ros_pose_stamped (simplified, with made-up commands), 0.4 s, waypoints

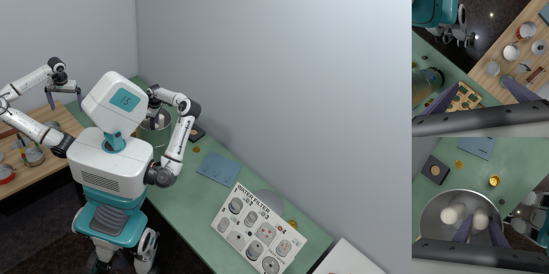R 456 -26 278, 0 0 -100, -100 -3 0, 44. L 301 387 406, 0 0 -100, -32 95 0, 128. Base. Camera -756 -521 1586, 69 11 -72, 28 -95 11
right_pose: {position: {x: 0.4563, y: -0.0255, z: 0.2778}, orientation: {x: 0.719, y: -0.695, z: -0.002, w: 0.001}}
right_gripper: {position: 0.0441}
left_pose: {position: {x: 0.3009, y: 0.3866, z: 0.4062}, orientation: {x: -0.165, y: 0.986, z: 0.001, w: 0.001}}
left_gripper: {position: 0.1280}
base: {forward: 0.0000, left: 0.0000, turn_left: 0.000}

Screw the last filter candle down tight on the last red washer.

right_pose: {position: {x: 0.4573, y: -0.0268, z: 0.2772}, orientation: {x: 0.744, y: -0.669, z: 0.000, w: 0.001}}
right_gripper: {position: 0.0562}
left_pose: {position: {x: 0.3015, y: 0.3860, z: 0.4068}, orientation: {x: -0.165, y: 0.986, z: 0.002, w: 0.003}}
base: {forward: -0.0005, left: -0.0001, turn_left: 0.000}
